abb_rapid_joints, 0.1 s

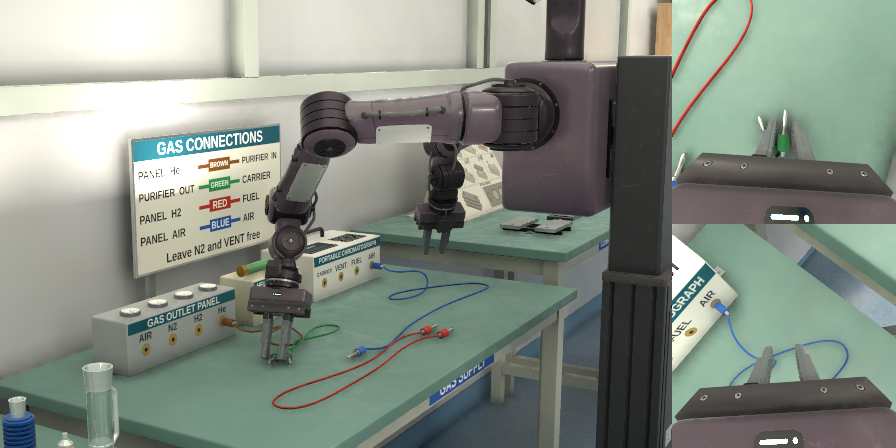R joints 90 58 -110 112 -77 -32 12, 467 -318 838, 29 -31 -91, -72 -69 0, 31. L joints 90 36 -128 81 -75 -6 63, 468 357 758, -12 41 -91, 96 27 0, 21. Torso joints 700. Base. Camera -529 1766 1307, 51 -84 -17, -85 -52 0
T_ROB_R: MoveAbsJ [90.2,57.6,-109.7,112.5,-76.8,-31.9,11.8], vmax, fine, tool0;
T_ROB_R: g_MoveTo 31.4;
T_ROB_L: MoveAbsJ [90.4,35.7,-128.3,81.3,-74.6,-5.9,63.4], vmax, fine, tool0;
T_ROB_L: g_MoveTo 21.4;
Set_torso [699.7];
Set_base [0.0,0.0,0.0];

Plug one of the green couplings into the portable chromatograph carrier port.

T_ROB_R: MoveAbsJ [90.2,57.6,-109.7,112.4,-76.8,-31.9,11.8], vmax, fine, tool0;
T_ROB_L: MoveAbsJ [89.7,33.9,-127.5,80.3,-75.0,-5.6,64.4], vmax, fine, tool0;
Set_base [0.1,-0.1,0.0];
